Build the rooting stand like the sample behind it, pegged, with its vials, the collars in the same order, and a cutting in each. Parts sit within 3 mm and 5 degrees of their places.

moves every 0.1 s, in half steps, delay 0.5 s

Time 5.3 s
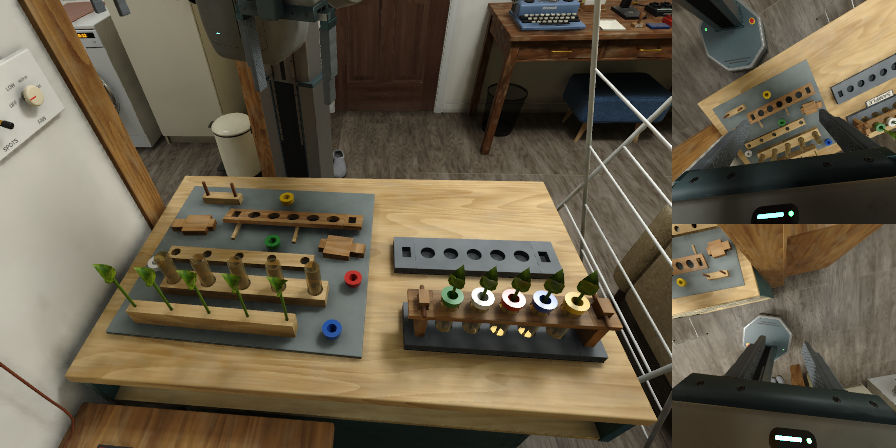C545 R368561485500600500410500543068e293504525 L477576404500600500590500457128e554522437

R501498502500500500500 L499498503
R497498503500500500497
hold
R500500504500500500497
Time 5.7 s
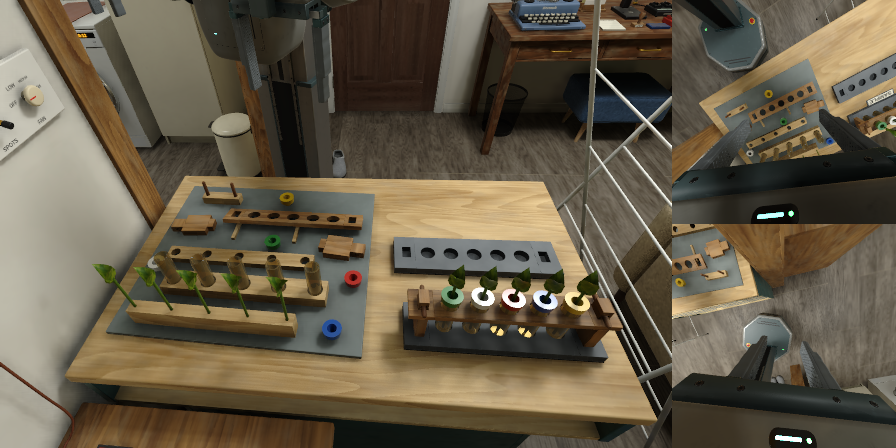C545 R366561485500600500410500543062e292504525 L476575405500600500590500457128e553522437

hold
R501500502500500500497
hold
R499498503500500500497
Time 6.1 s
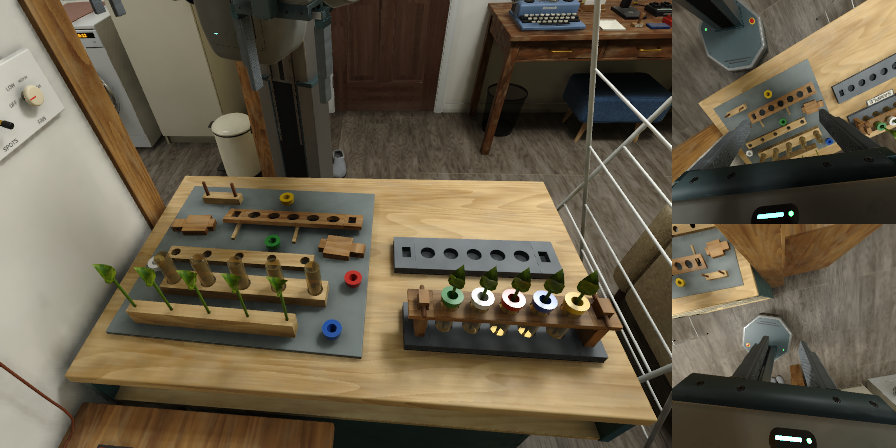C545 R367560485500600500410500543056e293504525 L476576405500600500590500457128e553522437

hold
R500498504499500498497
hold
R499500503500500500497
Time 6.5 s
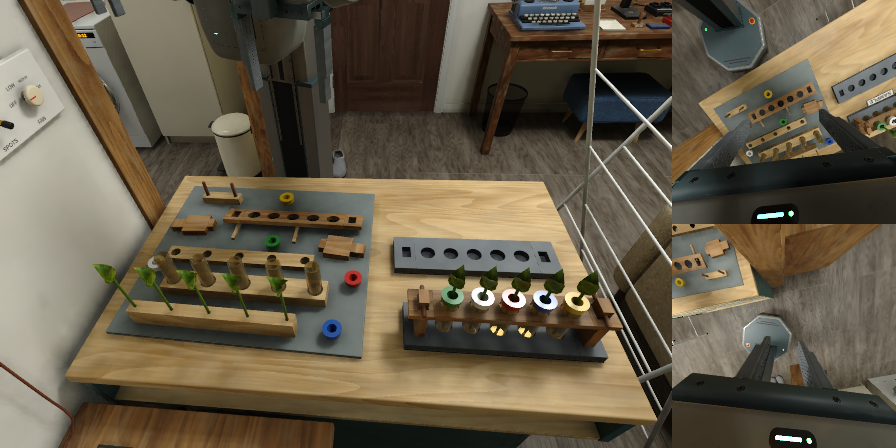C545 R367561485500600500410500543050e293504525 L476576405500600500590500457128e553522437

hold
R499500503500500500497
hold
R500498504498500501497
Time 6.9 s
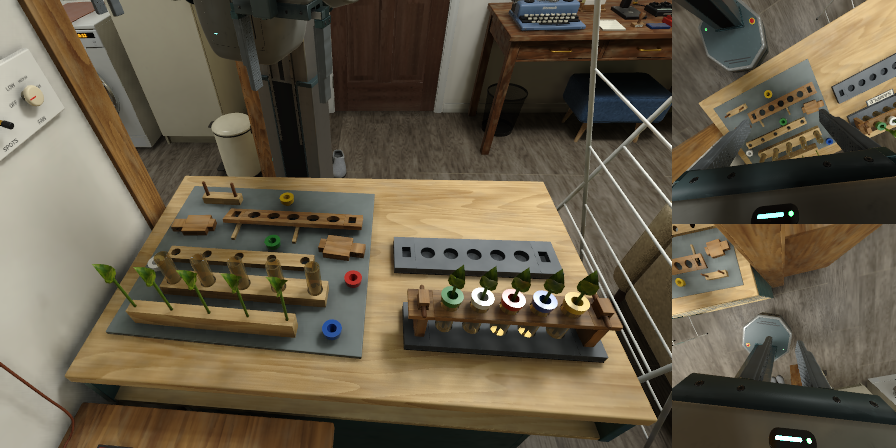C545 R367561485500600500410500543044e293504525 L476576405500600500590500457128e553522437

hold
R500498504500500500497
hold
R499498503500500500497
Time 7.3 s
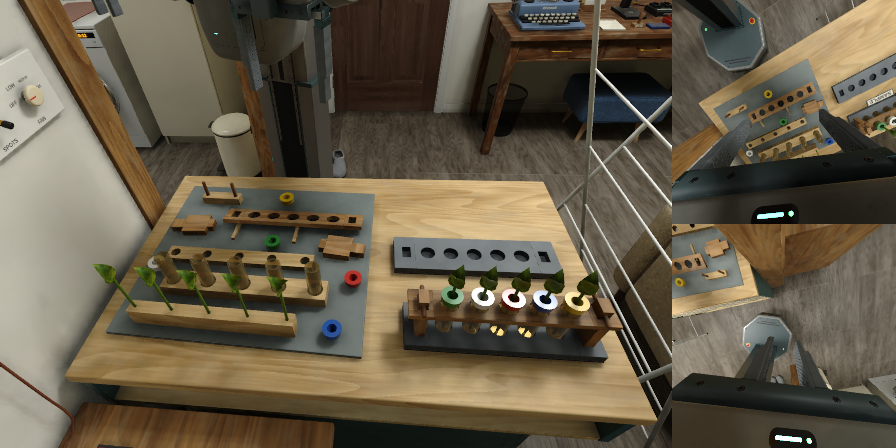C545 R367561485500600500410500543038e293504525 L476576405500600500590500457128e553522437

hold
R499498503500500500497
hold
R500500504500500500497
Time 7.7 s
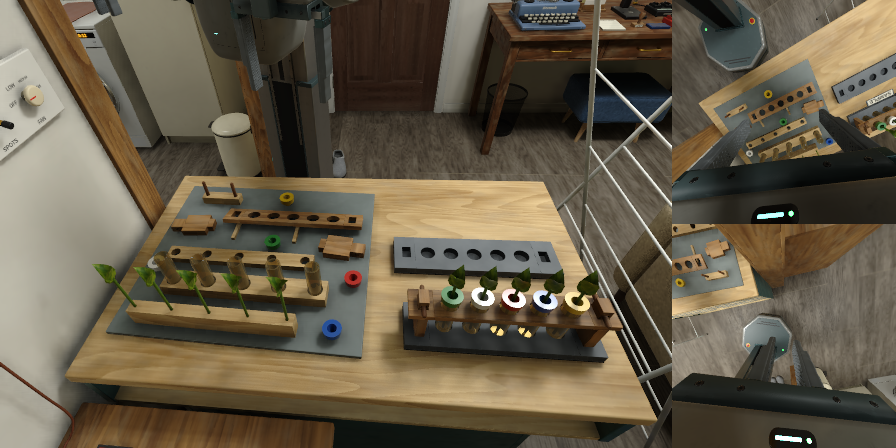C545 R367561485500600500410500543032e293503525 L476576405500600500590500457128e553522437

hold
R499500503500500500497
hold
R499498503500500500497
